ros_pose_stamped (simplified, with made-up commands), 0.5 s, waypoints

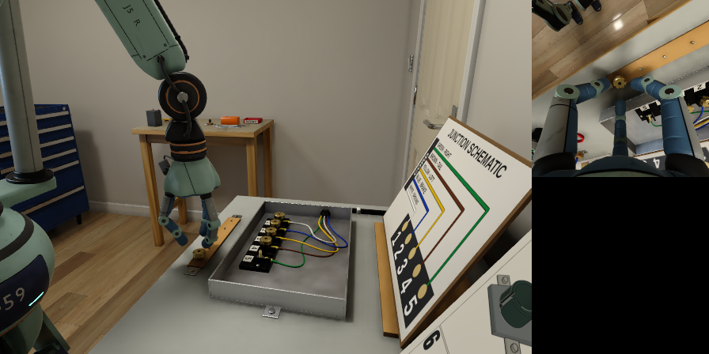R 348 150 52, 0 0 -100, 86 51 0, 35, tips 0 -26 147, 22 13 147, -22 13 146. Base. Camera 622 -348 343, -26 91 -31, 96 26 -3
pose: {position: {x: 0.3482, y: 0.1498, z: 0.0523}, orientation: {x: 0.496, y: 0.868, z: 0.001, w: 0.002}}
gripper: {position: 0.0350}
thumb: {thumb_x: 0.0000, thumb_y: -0.0257, thumb_z: 0.1467}
index: {index_x: 0.0220, index_y: 0.0125, index_z: 0.1466}
middle: {middle_x: -0.0220, middle_y: 0.0129, middle_z: 0.1463}
base: {forward: 0.0000, left: 0.0000, turn_left: 0.000}

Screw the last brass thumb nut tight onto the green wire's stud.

pose: {position: {x: 0.3485, y: 0.1484, z: 0.0244}, orientation: {x: 0.496, y: 0.868, z: 0.001, w: 0.002}}
gripper: {position: 0.0357}
thumb: {thumb_x: 0.0000, thumb_y: -0.0255, thumb_z: 0.1464}
index: {index_x: 0.0227, index_y: 0.0128, index_z: 0.1466}
middle: {middle_x: -0.0224, middle_y: 0.0131, middle_z: 0.1463}
